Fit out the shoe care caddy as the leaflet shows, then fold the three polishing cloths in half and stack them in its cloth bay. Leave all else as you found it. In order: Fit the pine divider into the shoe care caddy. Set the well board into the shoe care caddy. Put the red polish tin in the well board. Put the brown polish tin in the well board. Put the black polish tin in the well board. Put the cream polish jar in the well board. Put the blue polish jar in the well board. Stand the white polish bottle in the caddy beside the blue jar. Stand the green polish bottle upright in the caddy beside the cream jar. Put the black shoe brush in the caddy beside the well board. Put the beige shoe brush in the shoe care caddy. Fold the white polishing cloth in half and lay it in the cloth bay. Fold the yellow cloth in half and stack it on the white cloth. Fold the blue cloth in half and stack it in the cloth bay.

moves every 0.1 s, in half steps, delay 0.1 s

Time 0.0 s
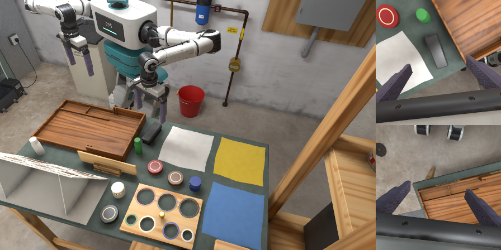C547 R386676497500600500580500440128e330620546 L474691440500600500420500560128e535623484

hold
B500500503
B500500511
B500500522
L502500501 B500500533
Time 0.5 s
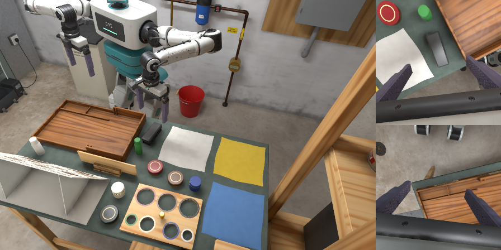C547 R387676495500600500581500442128e331620545 L477691441500600500419500558128e536623486

R503500499 B500500544
L502500501 B500500553
B500500560
L502500501 B500500566
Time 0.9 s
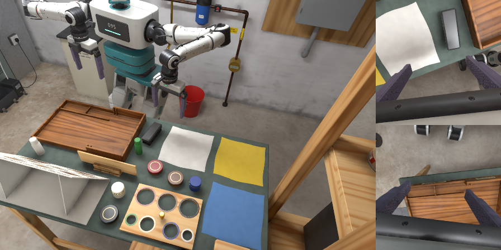C547 R400676489500600500589500454128e336620532 L496691448500600500411500546128e547623500

B500500571
B500500574
B500500576
B500500577
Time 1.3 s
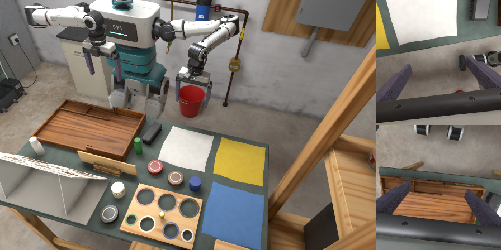C547 R420676484500600500597500475128e348620511 L523691465500600500403500525128e561623526

B500500575
B500500571
B500500567
R500500500 B500500561
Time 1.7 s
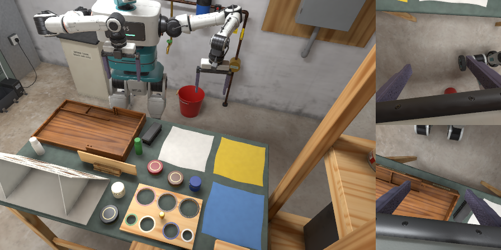C547 R441676483500600500600500498128e365620493 L546691488500600500400500502128e569623557

B500500553
B500500544
B500500534
R498500499 L498500499 B500500524
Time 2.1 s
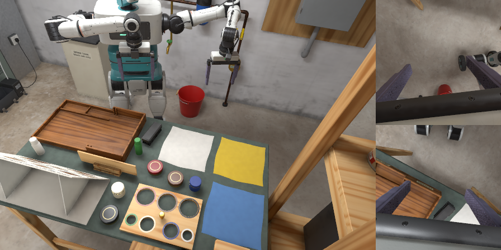C547 R455676485500600500599500513128e380620483 L558691507500600500401500487128e570623579

B500500513
R498500499 L499500497
hold
hold
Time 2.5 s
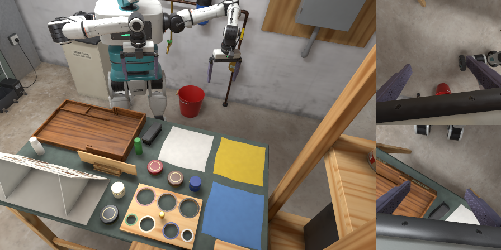C547 R458676486500600500599500517128e384620480 L560691511500600500401500483128e570623585

hold
hold
B500500505
B500500513
B500500523
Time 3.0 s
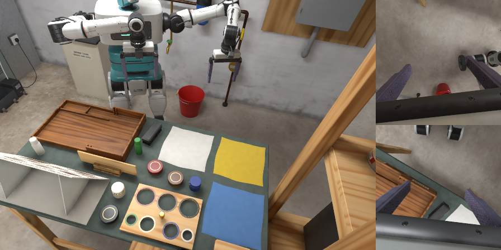C547 R458676486500600500599500517128e385620480 L560691511500600500401500483128e570623586

B500500533
R502500501 L501500503 B500500543
B500500551
B500500558
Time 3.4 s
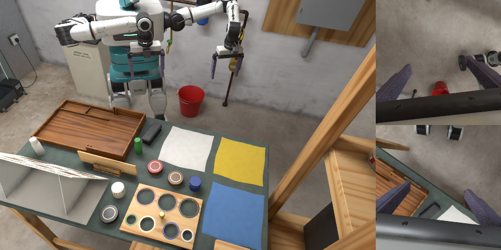C547 R467676488500600500596500526128e394620475 L566691524500600500404500473128e568623599

B500500564
B500500570
L499500502 B500500574
B500500576
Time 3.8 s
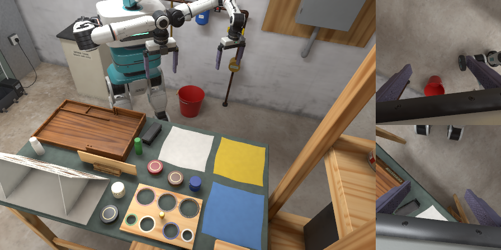C547 R484676497500600500589500545128e415620470 L574691551500600500411500455128e561623625

B500500578
B500500578
B500500577
B500500574
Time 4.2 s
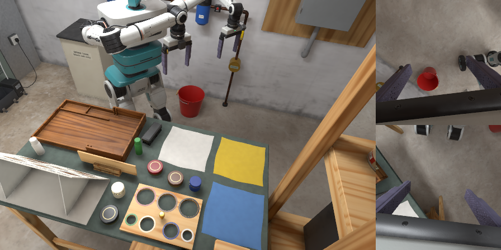C547 R501676511500600500576500565128e441620468 L576691585500600500424500435128e545623654

B500500570
R500500500 B500500565
B500500559
L500500500 B500500551
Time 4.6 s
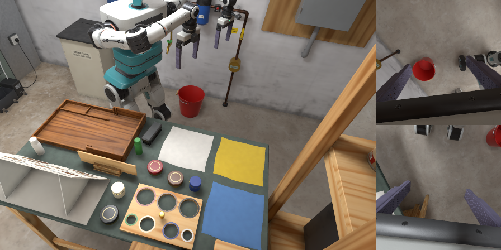C547 R514676527500600500560500580128e464620472 L570691616500600500440500420128e526623676

B500500543
B500500534
L501500498 B500500525
B500500515
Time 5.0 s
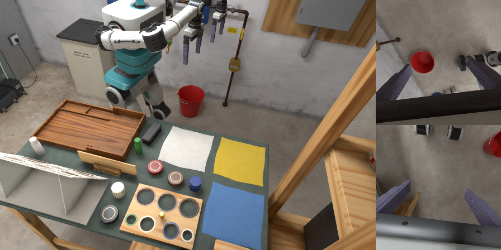C547 R520676539500600500548500587128e478620477 L564691634500600500452500412128e511623688

R499500497 L501500498 B501500506
B508500500
B521500499
B535500500
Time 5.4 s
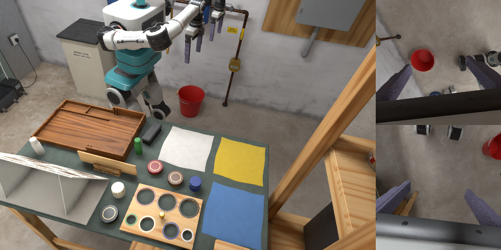C547 R521675541500600500546500589128e482620477 L562691637500600500454500411128e510623689

B547500500
B555500500
B559500500
B559500500
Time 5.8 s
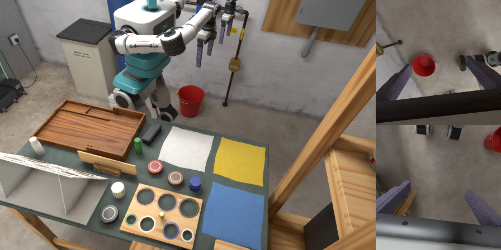C547 R539675531500600500546500589128e499620468 L580691627500600500454500411128e527623680

B556500500
B549500500
B539500500
B527500500
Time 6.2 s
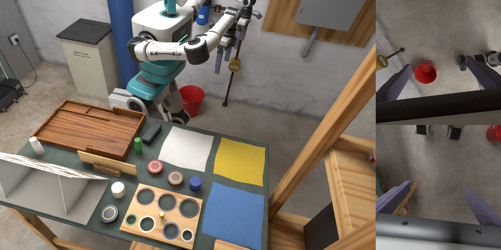C547 R561676519500600500546500589128e521620457 L603692616500600500454500411128e549623669

B514500500
hold
hold
hold
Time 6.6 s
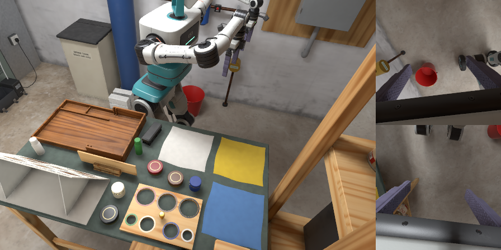C547 R568676516500600500546500589128e528620453 L610692612500600500454500411128e556623665

hold
hold
hold
hold
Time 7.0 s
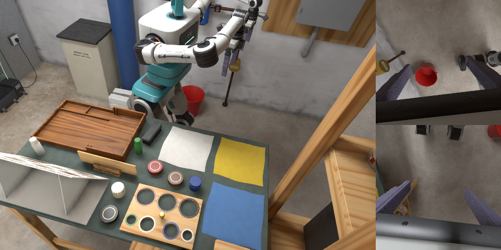C547 R568676516500600500546500589128e528620454 L609691613500600500454500411128e555623665

B505500500
B518500500
B533500499
B544500499
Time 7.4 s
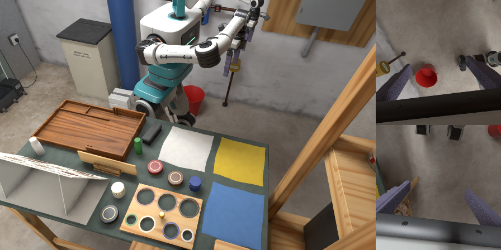C547 R572675514501600500546500589128e531620452 L613691610501600500454500411128e558623664

B547500499
B540500500
B526500500
B510500499
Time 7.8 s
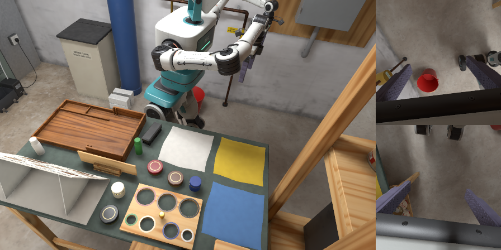C547 R589676505500600500546500589128e547620443 L631692601500600500454500411128e576623655

B503500493
B505500482
B511500470
L504502495 B517499458
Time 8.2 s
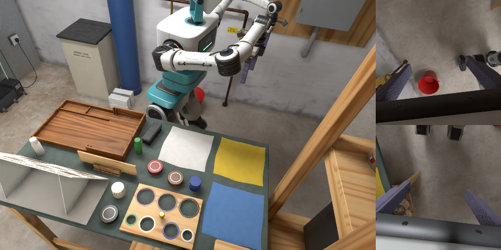C547 R590675501500600500550500587128e548620440 L635691595500600500451500413128e582623651

B522499448
R499500497 B525499440
B527498434
L501500498 B529498429
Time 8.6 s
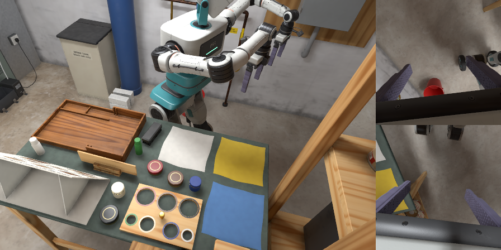C547 R590676481500600500563500577128e540620430 L651692567500600500437500423128e606623633

R499500497 B530498426
B530498425
B530498426
B529498429
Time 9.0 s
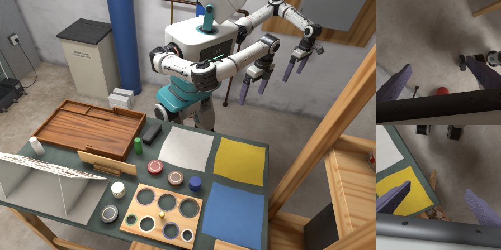C547 R586676455500600500579500561128e525620417 L664692525500600500421500439128e635623600

B526498434
B523498441
B520499449
B517500459
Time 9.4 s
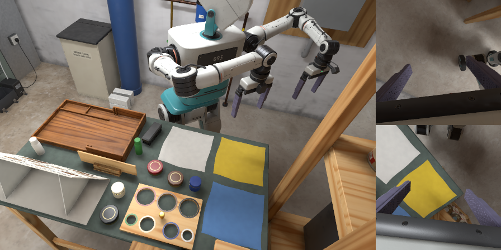C547 R577676434500600500590500544128e509620408 L667691487500600500410500456128e655623565

R501500503 L502500501 B512500470
B507500482
L499498504
R501498503
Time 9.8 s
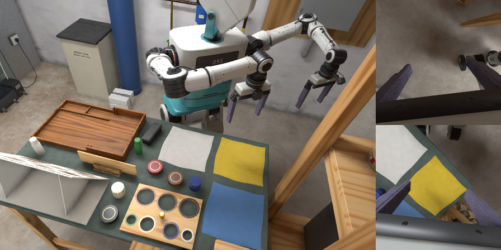C547 R572676426500600500593500537128e501620406 L667691472500600500407500463128e661623547

L501500503
hold
L501500498
hold
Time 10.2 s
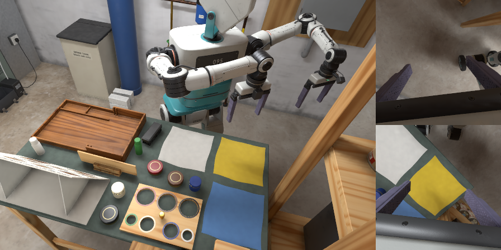C547 R572675427500600500593500537128e501620406 L667691473500600500407500463128e661623548

hold
R496500499500502500500
R480502495500508500500
R462502489500516500500
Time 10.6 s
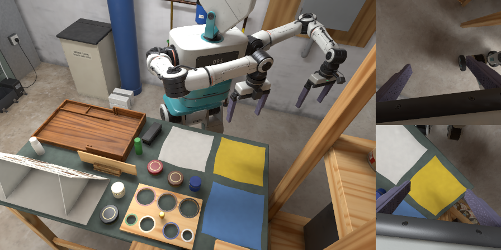C547 R572675427500600500593500536128e501620406 L667691472500600500407500463128e661623547

R441504481500526500500
R427506478500532500500
R421506476500534500500
R421504476502536501500
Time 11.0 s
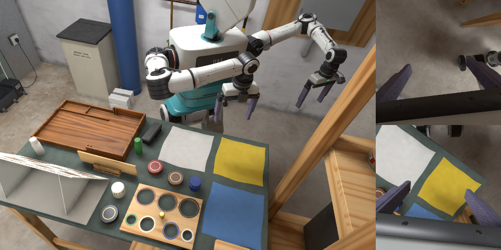C547 R558677423501600500599499516128e488621403 L667691472500600500407500463128e661623547

R421504476501536503500
R421506476499534502500e418502505
R421506476499534502500e416502510
R421504476502534501500
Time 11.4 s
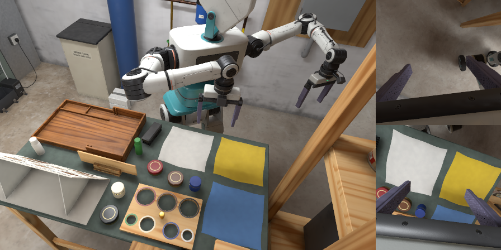C547 R540678417501600500599499488128e470622402 L667691472500600500407500463128e661623547

R421504476502534501500
R421506476499534502500
R421506476499534502500
R421504476499536502500
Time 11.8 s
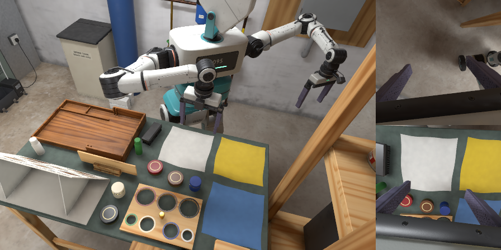C547 R523679412501600500593499462128e451625406 L667691472500600500407500463128e661623547

R421504476499536502500
R421506476499534502500e430514541
R421506476502534501500e431518545
R423504477500534500500e439520546
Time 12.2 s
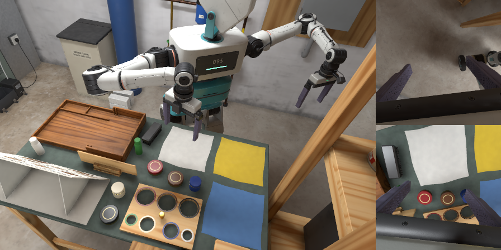C547 R505680407500600500579500439128e434629415 L667691472500600500407500463128e661623547

R429506479499530502500
R438504482499526502500
R454502486499520502500
R470502489499514502500
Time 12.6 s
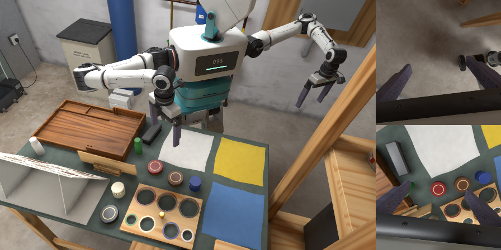C547 R490681402501600500563499423128e422634424 L667691472500600500407500463128e661623547

R485502495
R496500499500502500500
hold
hold
R485502495500508500460
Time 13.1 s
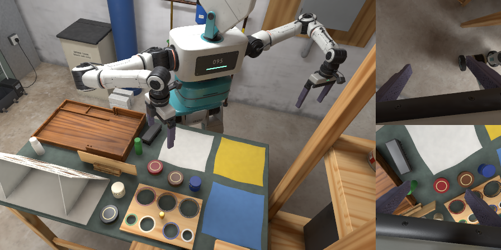C547 R487681401500600500560500420128e420635427 L667691472500600500407500463128e661623547

R469506491500516500460
R453510488502526501460
R442512484502532501500
R439512480500532500460
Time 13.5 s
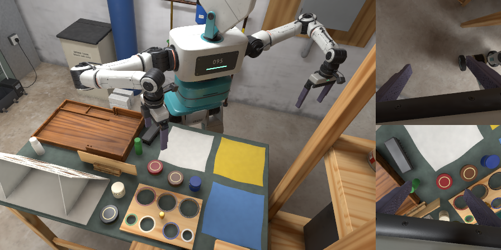C547 R481682400500600500550500413111e417637431 L667691472500600500407500463128e661623547

R439510480499534502470
R438510482499534502500
R438512482499534502500
R438512482499534502500
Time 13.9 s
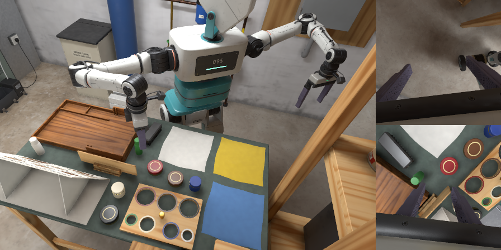C547 R468685396500600501526500403060e411641439 L667691472500600500407500463128e661623547

R438512482500534500500
R438512482500534500500
R439510480499532502500
R445510482499528502500
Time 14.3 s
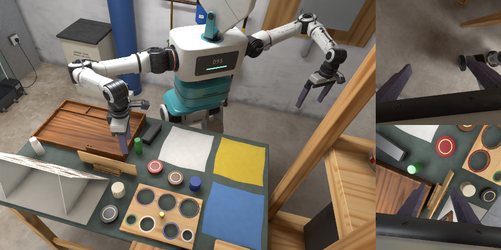C547 R454688392500600501499501400060e408643446 L667691472500600500407500463128e661623547

R454510486499526502500
R465506490499520502500
R475504493500514500500
R487502495
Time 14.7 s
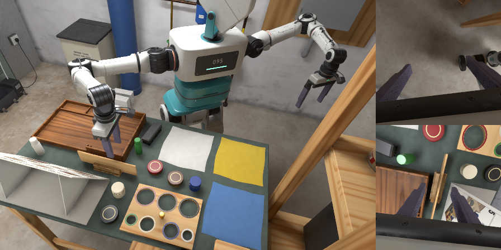C547 R443690388500600501480501402060e406644449 L667691472500600500407500463128e661623547

hold
hold
hold
hold
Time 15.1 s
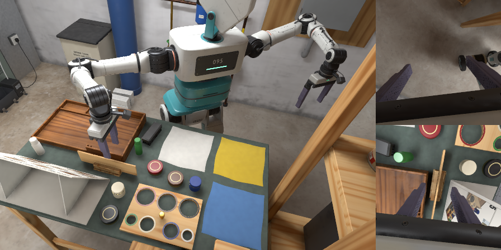C547 R442690388500600501477501403060e406644450 L667691472500600500407500463128e661623547

R492512504498500499476
R482528504498502499500
R472544507e493514527
R468554508500502500500e493516531
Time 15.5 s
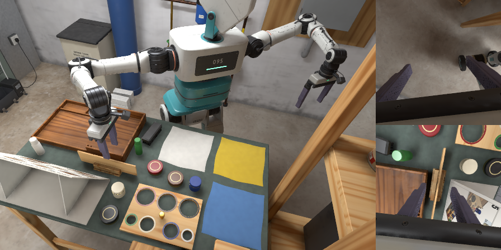C547 R440693388500600500476500403047e405645452 L667691472500600500407500463128e661623547

R468560506e493514531
R476562507498502499500
R486558504
R496552501
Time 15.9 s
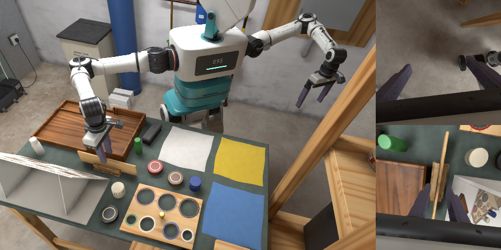C547 R433706390500600500475500403036e404648459 L667691472500600500407500463128e661623547

R500540500
R500526500
R499512502
hold
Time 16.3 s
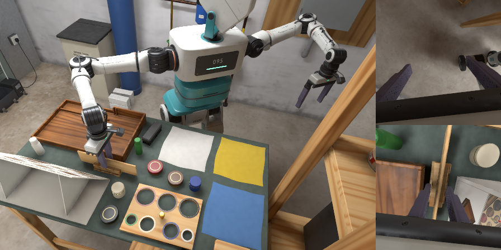C547 R433715390500600500475500403036e403648460 L667691472500600500407500463128e661623547

R500500500
hold
R500500500500500500464
hold
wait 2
